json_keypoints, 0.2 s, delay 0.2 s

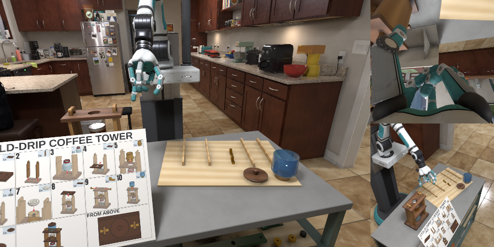R 641 -126 331, 49 -11 -86, 80 43 41, 107, tips 0 -86 146, -20 7 93, 29 40 147, -29 40 147, 10 3 128. Base. Camera 1380 -133 502, -91 19 -37, 21 98 -2
{"arm": {"points": [581.5, -112.9, 434.1, 589.9, -153.6, 305.0, 691.8, -98.8, 356.5], "thumb": [0.0, -85.7, 146.4], "index": [-19.8, 6.6, 93.2], "middle": [28.5, 39.6, 147.0], "ring": [-29.2, 39.8, 147.0], "little": [10.3, 3.2, 127.7]}, "base": [0.0, 0.0, 0.000]}

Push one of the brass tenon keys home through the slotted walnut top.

{"arm": {"points": [586.7, -22.7, 401.5, 605.6, -63.2, 273.5, 692.9, 12.1, 324.8], "thumb": [0.0, -86.3, 146.4], "index": [-19.7, 6.6, 93.2], "middle": [28.3, 39.4, 147.0], "ring": [-29.1, 39.5, 147.0], "little": [10.5, 3.3, 127.5]}}
